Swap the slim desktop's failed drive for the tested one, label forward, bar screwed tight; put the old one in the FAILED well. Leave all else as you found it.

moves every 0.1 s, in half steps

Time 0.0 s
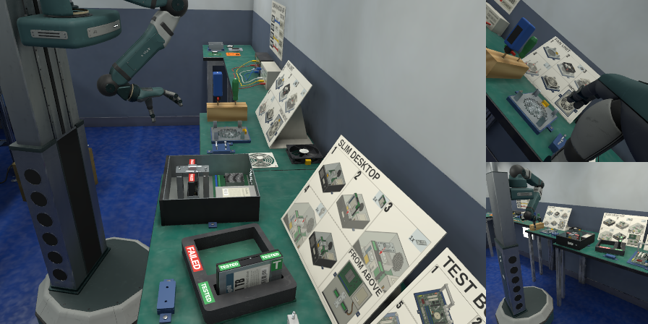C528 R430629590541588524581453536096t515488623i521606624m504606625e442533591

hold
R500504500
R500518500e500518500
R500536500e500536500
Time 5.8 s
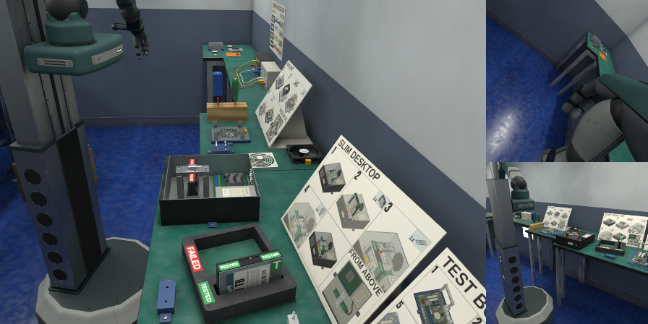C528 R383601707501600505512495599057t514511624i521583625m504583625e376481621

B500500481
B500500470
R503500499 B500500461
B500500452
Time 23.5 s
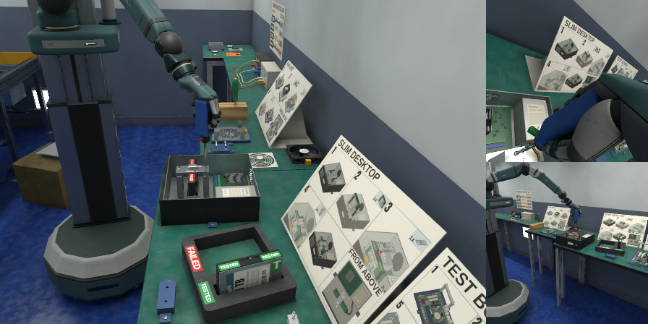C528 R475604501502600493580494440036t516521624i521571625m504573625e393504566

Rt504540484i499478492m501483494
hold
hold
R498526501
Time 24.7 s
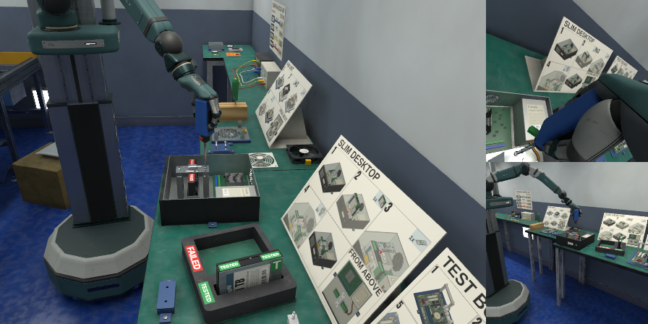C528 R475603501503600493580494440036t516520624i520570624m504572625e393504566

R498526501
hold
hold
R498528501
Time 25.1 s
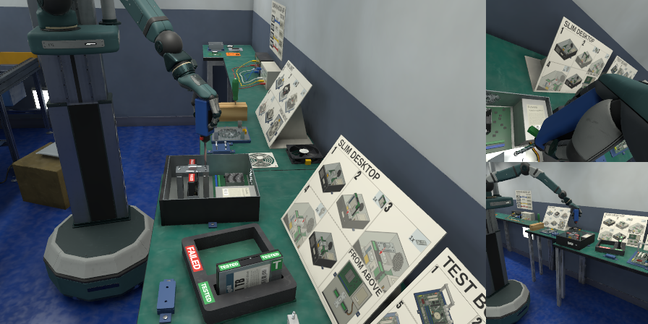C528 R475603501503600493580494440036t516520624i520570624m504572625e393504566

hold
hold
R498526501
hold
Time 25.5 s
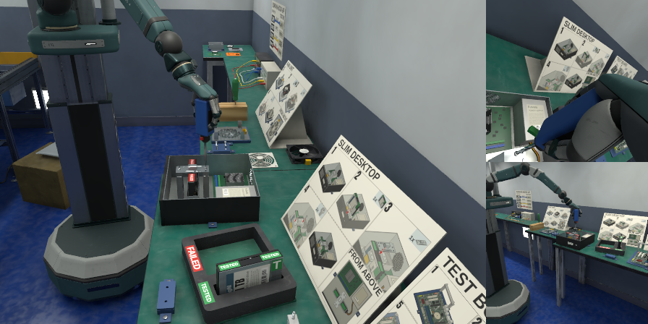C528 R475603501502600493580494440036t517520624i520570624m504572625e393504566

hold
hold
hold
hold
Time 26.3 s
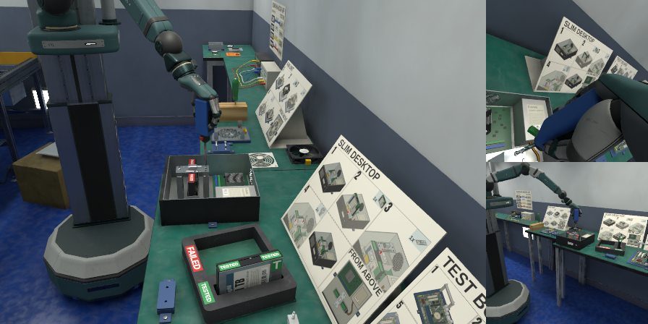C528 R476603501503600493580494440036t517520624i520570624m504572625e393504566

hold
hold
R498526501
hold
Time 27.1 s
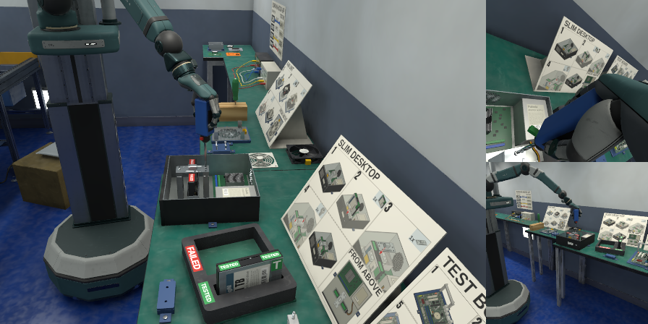C528 R475603501502600493580494440036t517520624i520571624m504572625e393503566

R496482501
R477470499500504500500
R454466497500506500500
R428478494500508500500
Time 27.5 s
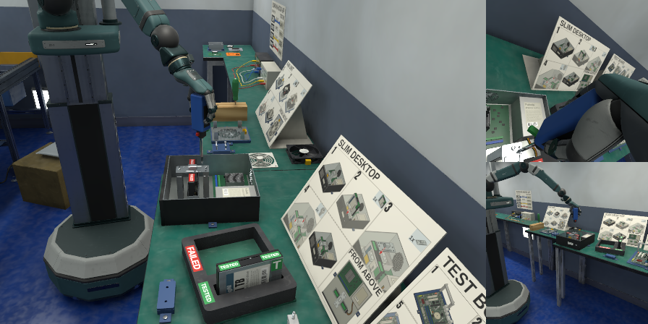C528 R471599500502600493578494438036t517520624i520571624m504572625e390498567

R411496491500510500500
R421506491500510500500
R447508493500506500500
R473504497
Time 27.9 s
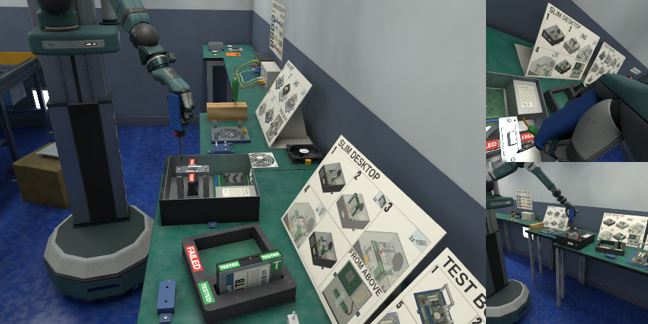C528 R457599499502600493575494434036t517520624i520571624m504572625e384490566

R492502498501502502500
hold
hold
R497498499
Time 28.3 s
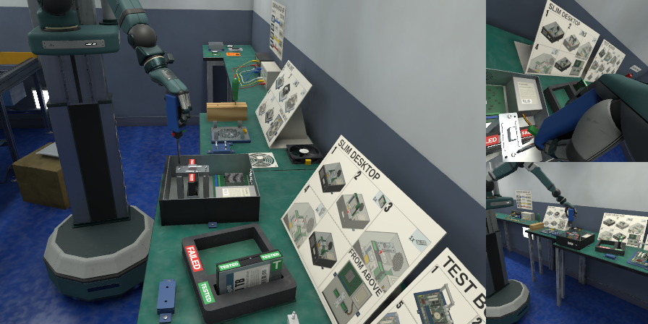C528 R456599499501600493574494433036t517520624i520571624m504572625e384490566

hold
R499502498
R499506498
R499512498
R499514498
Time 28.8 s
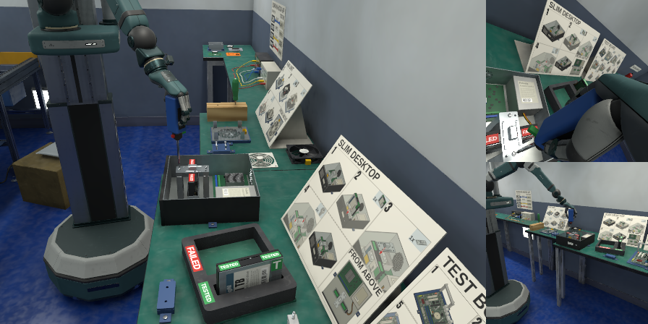C528 R455601499501600493574495433036t517520624i520571624m504572625e384491565

R499514498
R500512500
R498512501
R498512501
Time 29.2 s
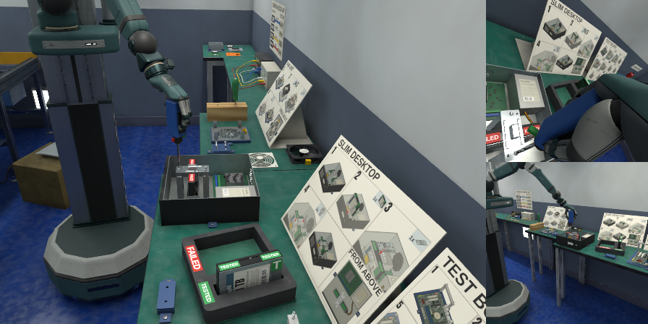C528 R455604499501600493574494433036t517520624i520571624m504572625e385493564

R498516501
R500522500
R499524498
R497522499
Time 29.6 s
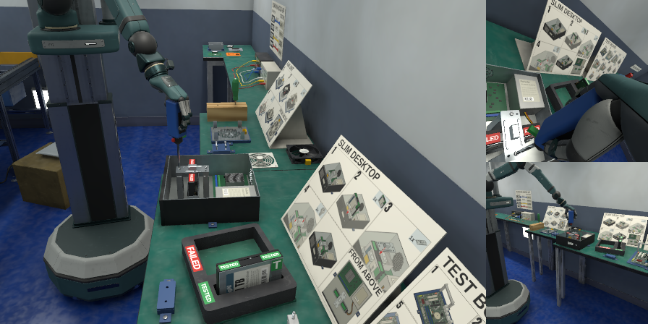C528 R456604498502600493574494433036t517520624i520570624m504572625e385494564

hold
R498522501
hold
hold
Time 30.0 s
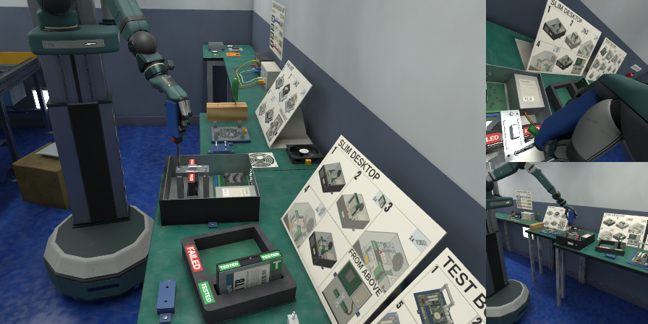C528 R456604499502600493574494433036t517520624i520571624m504572625e385494564

hold
hold
hold
hold
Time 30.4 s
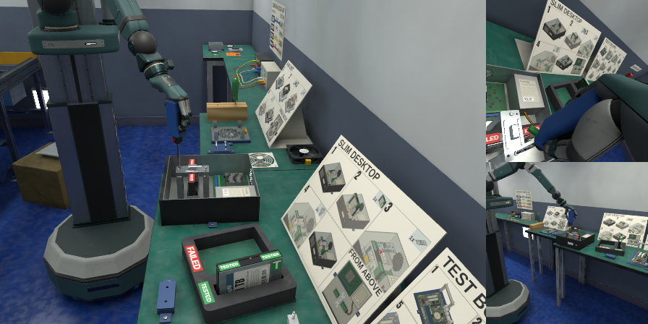C528 R456604499502600493574494433036t517520624i520571624m504572625e385493564

hold
R498522501
hold
hold
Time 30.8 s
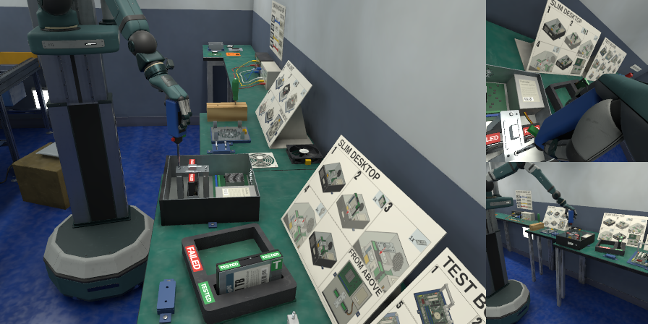C528 R456603499502600493574494433036t517520624i520570624m504572625e385493564

hold
hold
hold
hold
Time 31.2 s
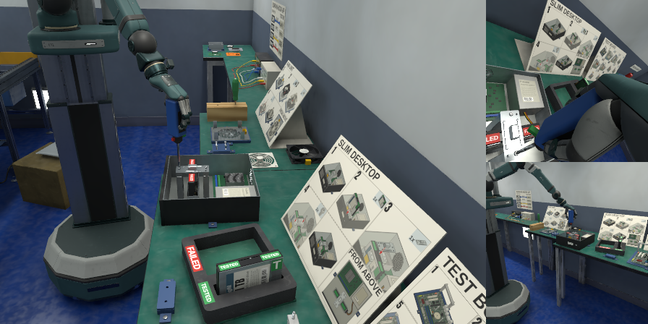C528 R456603499502600493574494433036t517520624i520570624m504572625e385493564

R498524501
R498522501
hold
R498524501
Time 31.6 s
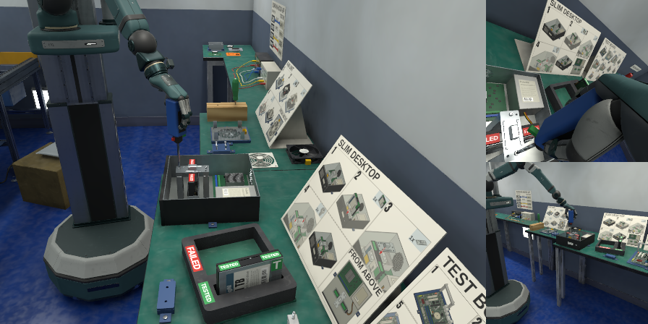C528 R456603498502600493574494433036t517520624i520571624m504572625e385493564

hold
hold
hold
R498522501
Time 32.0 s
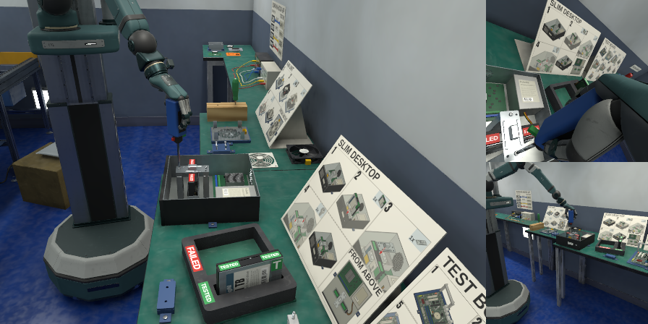C528 R456603498502600493574494433036t517520624i520571624m504572625e385493564

hold
hold
R498510501
R498498501
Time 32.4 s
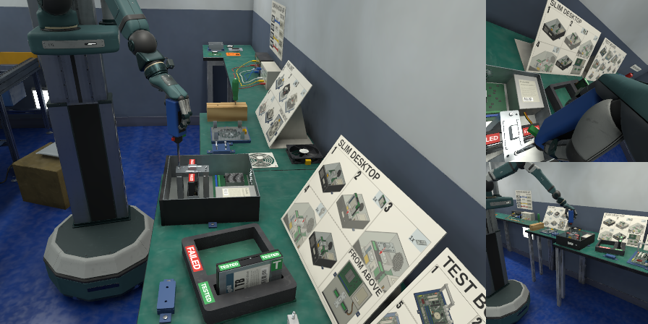C528 R455603499502600493574494433036t517520624i520571624m504572625e385493564

R498490501
R497480499
R493470497503504501500
R485466493509508503500
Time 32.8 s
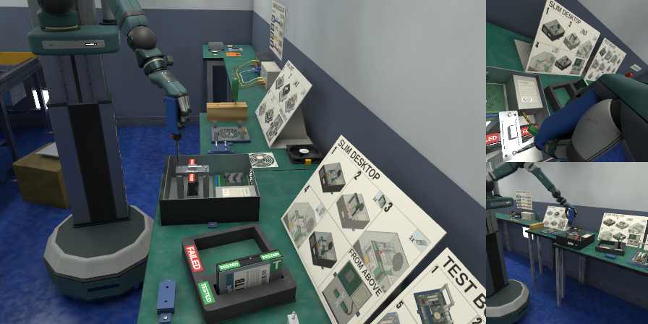C528 R455600498501600494574495432036t517520624i520571624m504572625e384491565

R474478484518516505500
R464492479525522507500
R458504478526526509500
R458506481527526511500
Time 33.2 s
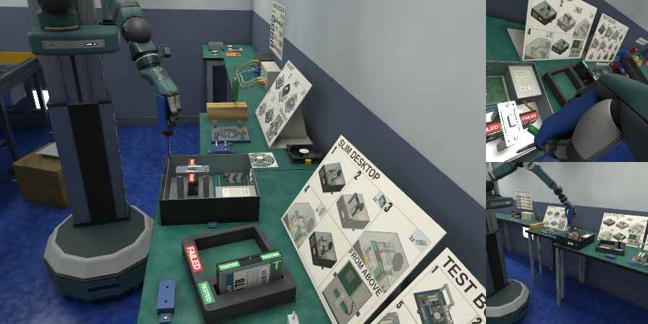C528 R448598495497599509563509423036t517520624i520571624m504572625e381490563

R458514488527526511500
R458524495527526511500
R457542512527526511500
R459558528525524512500
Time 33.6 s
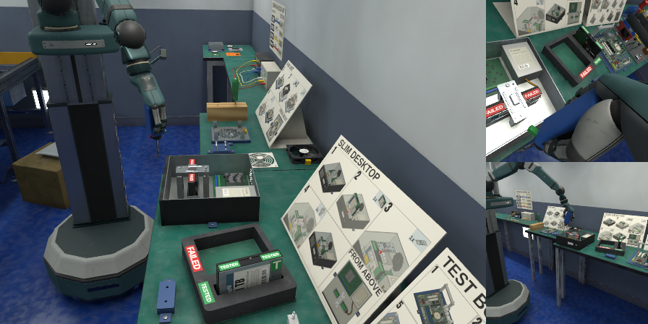C528 R440603496493595529547529417036t517521624i520571624m504572625e380495559

R460574544526522513500
R463582552525522515500
R470584548525522515500
R476582539524522517500
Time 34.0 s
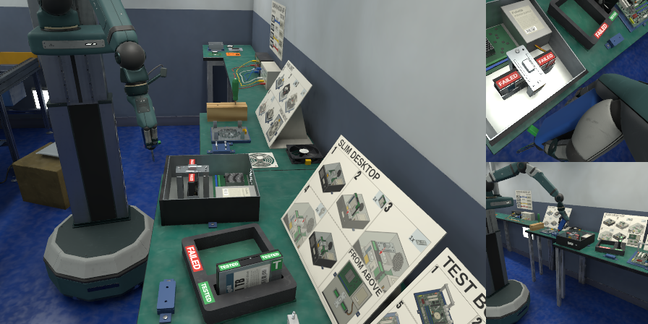C528 R433619506490588547530548417036t517521624i520571624m504572625e382502556

R486578522524524517500
R496572508522524519500
R502564496520524518500
R504556492519520516500
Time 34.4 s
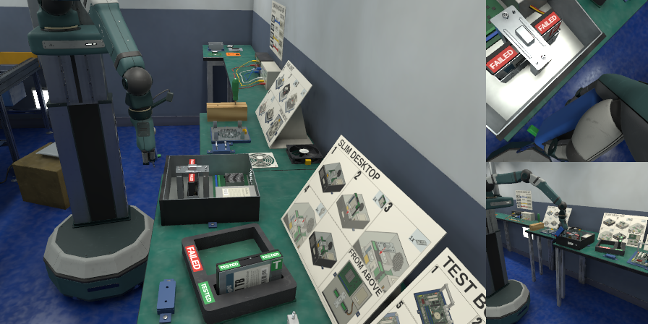C528 R431632510489578561512562423036t517521624i520571624m504572625e386521552

R512540496512514511500
R522522500507506507500
R530508501502500503500
R528502502500496500500
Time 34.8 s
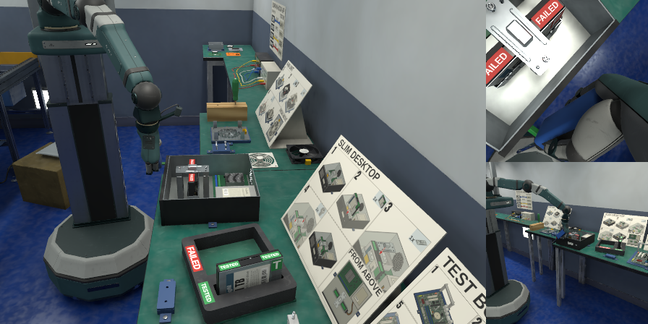C528 R435640509488572569500569428036t517521624i520571624m504572625e387538552

R518498502
hold
hold
R483488500499502498500
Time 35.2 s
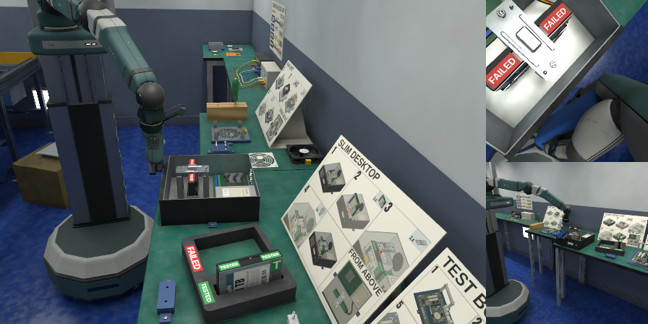C528 R437640509487572568501569428036t517521624i520571624m504572625e388540553

R466472504496502498500
R477438523493492493500
R503412544489480488500
R528408568487472487500
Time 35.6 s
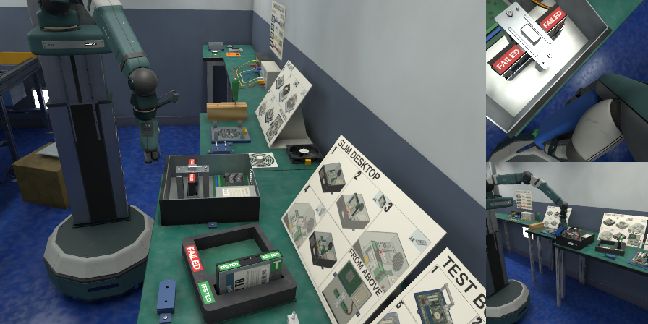C528 R434629513487576564508565425036t517521624i520571624m504572625e387518554

R536422584487468487500
R540440597489466488500
R541454603490466490500
R544466606492466491500
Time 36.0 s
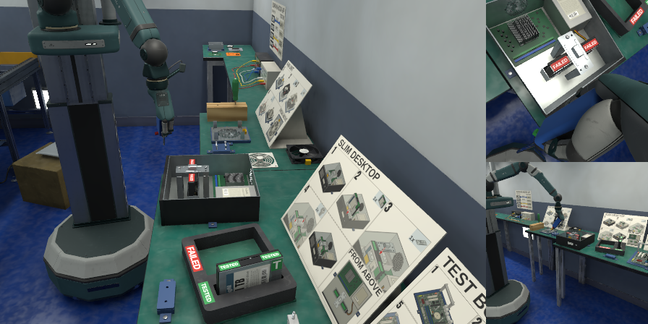C528 R440618529482582555529558424036t517521624i520571624m504572625e390497567

R545472608492466491500
R543476609492464491500
R541478613490464490500
R538478615492464488500
